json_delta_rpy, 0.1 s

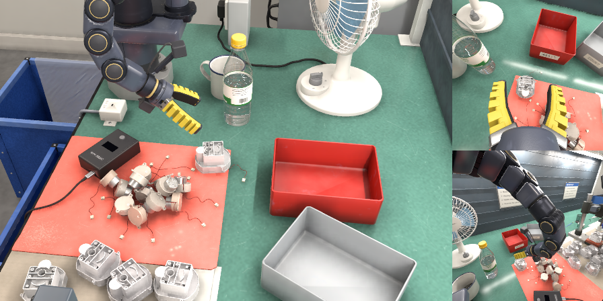R 283 190 141, -15 75 -64, 98 19 -1, 61. Camera 1007 341 724, -73 -9 -68, -12 99 0

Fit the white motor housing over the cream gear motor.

{"done": true}
